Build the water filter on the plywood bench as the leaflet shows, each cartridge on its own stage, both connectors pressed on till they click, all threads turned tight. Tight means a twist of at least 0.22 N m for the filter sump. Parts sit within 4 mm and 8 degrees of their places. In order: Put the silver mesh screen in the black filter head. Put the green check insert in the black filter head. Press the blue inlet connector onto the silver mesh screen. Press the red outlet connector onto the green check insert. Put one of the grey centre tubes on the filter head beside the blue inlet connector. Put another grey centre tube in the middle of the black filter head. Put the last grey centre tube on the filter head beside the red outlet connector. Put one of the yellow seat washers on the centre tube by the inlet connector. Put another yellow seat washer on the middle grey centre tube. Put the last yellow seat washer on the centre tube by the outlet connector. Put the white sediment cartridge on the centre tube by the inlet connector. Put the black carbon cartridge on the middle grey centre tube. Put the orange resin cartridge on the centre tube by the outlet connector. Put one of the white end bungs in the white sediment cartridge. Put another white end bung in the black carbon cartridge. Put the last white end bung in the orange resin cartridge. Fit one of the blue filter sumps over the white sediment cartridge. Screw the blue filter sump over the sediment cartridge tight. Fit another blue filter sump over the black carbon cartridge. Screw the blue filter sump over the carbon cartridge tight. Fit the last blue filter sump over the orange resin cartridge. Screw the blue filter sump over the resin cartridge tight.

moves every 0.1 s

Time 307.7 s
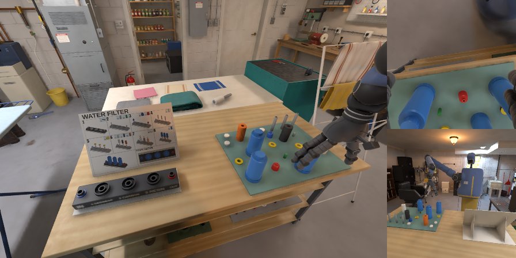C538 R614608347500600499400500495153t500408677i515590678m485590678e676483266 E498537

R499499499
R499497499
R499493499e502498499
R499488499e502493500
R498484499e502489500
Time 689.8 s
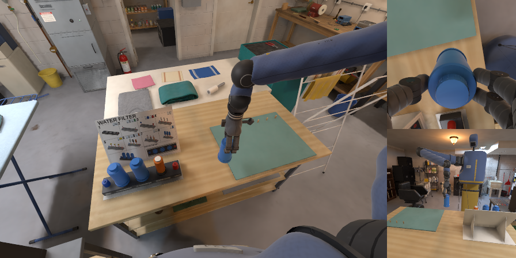C548 R543658371500600500501500400057t500460676i515539678m485538678e641530356 E491548

R448481490500483500500e456488527
R448481491500484500500e455488525
R448481491499483500500e456486522
R448482491499483501500e454488519
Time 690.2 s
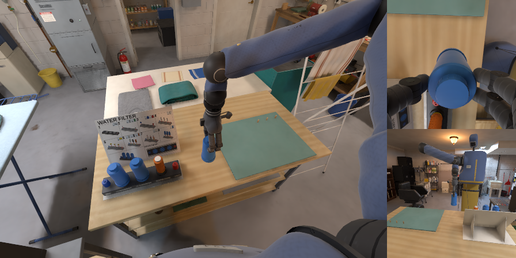C548 R520650367500600500527500404057t500460676i515539678m485538678e619523368 E491548

R448482490500484501500e455489517
R447481490500483500500e453488516
R448482490500483500500e453488513
R447482490500483501500e453487510
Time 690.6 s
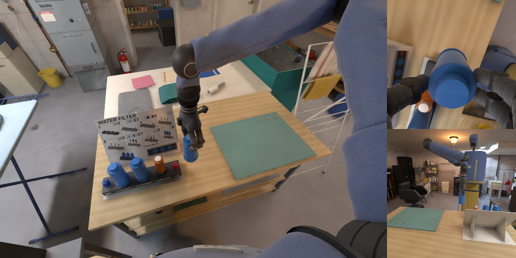C548 R498642363501600500551499414057t500460676i515539678m485538678e596516375 E491548

R447481491500483501500
R448481490500484500500
R447482490500484500500
R448485490500483501500e454490502
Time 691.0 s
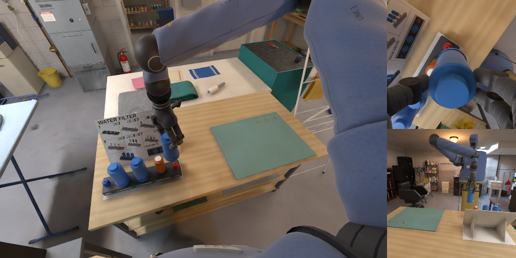C548 R472634359501600499574499432057t500460676i515539678m485538678e573511378 E491548

R451492491500484501500e455493501
R456500492500486500500
R469510494500490501500
R482517496500494501500
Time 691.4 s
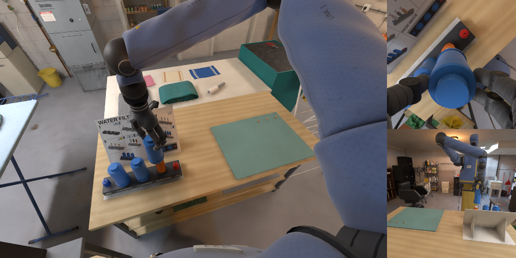C548 R457636356501600499585499447057t500460676i515539678m485538678e555510379 E491548

R493515498
R497510499
hold
R499500498
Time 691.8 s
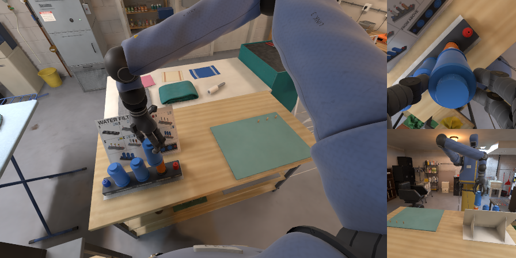C548 R455640356500600499586499448057t500460676i515539678m485538678e551514380 E491548

hold
hold
R502502503
R504505508
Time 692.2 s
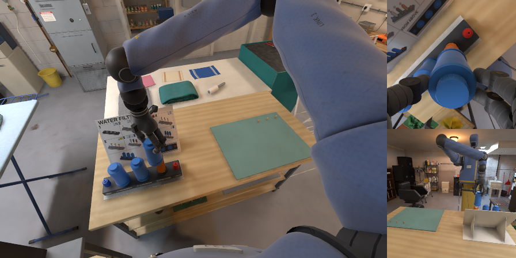C548 R455641357500600499586499448057t500460676i515539678m485538678e552514380 E491548

R505507510
R505508509501500500500
R502512504
R499518500
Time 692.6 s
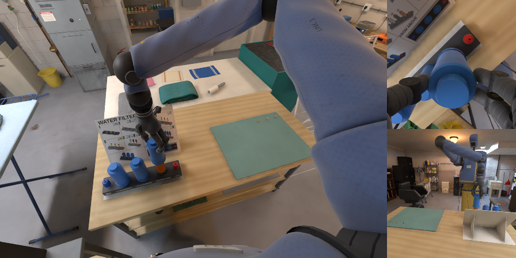C548 R457646361500600500586500448057t500460676i515539678m485538678e554517381 E491548

R499524498e497517504
R499528498e496519504
R499529499e496521504
R500529499e497522504
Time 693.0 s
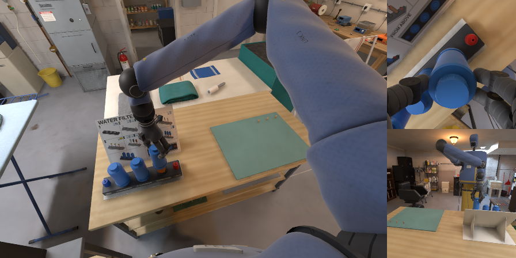C548 R457660361500600500586499448057t500460676i515539678m485538678e551525382 E491548

R500529498e498523504
R499527499e496522503
R499521499e497516502
R499514498e498511501
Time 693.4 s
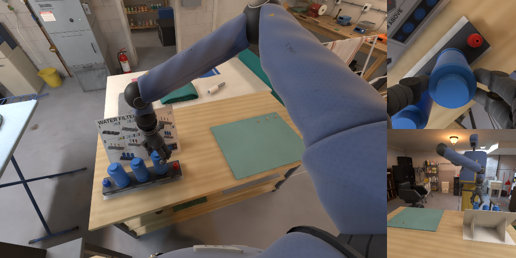C548 R457670361500600500586499448057t500460676i515539678m485538678e549534384 E491548

R499509498e500508501
R499505499e501508501
R499504499e502507501
R499505499
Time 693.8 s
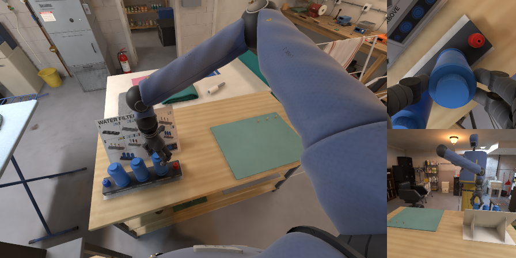C548 R457674361500600500586500448057t500460676i515539678m485538678e549536384 E491548

hold
hold
R499500499
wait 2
R499499499500505500500
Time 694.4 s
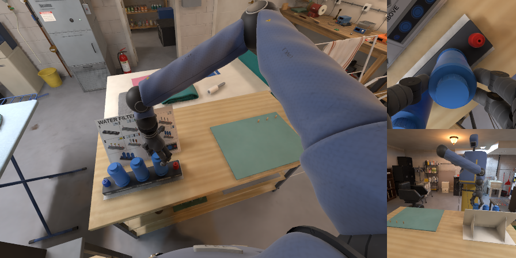C548 R457674361500600500585500447057t500460676i515539678m485539678e549537384 E491548

R499499499500512500500
R499499499500519500500
R500499499500525500500
R500499499500534500500e506513501
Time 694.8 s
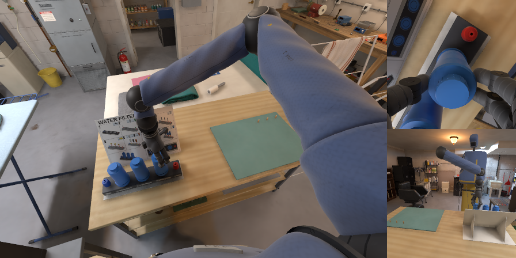C548 R457674361500600499563499423057t500460676i515539678m485539678e550540384 E491548

R500499499500543500500
R500499499501547501500e508514501
R500499499501548500500
R499499499500548500500
